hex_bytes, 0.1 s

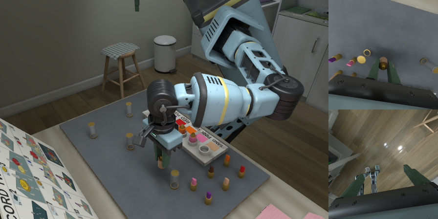R -145 369 1461, 0 100 0, -6 0 100, 110. L -4 542 504, 0 100 1, -62 0 78, 22. Base. Camera 614, 0 59 81, 100 0 0

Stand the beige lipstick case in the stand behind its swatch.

80080080080080080000071F7DD7B3800800800FF3800800800
